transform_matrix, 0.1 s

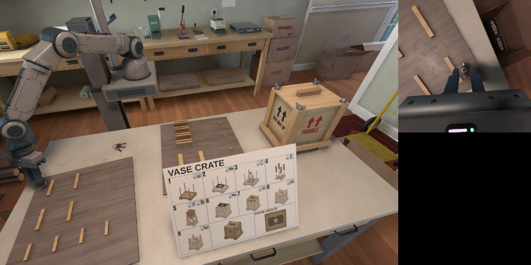R -358 -566 74, -10 -23 -97, -93 36 1, 22. Base. Camera 199 -1146 687, 15 74 -66, 98 -22 -3
matrix: -0.345 -0.933 -0.099 -0.358 -0.905 0.359 -0.227 -0.566 0.248 0.011 -0.969 0.074; gripper: 0.022
base: 0.000 0.000 0.000

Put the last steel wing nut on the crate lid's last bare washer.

matrix: -0.344 -0.933 -0.101 -0.358 -0.906 0.359 -0.224 -0.572 0.246 0.015 -0.969 0.057
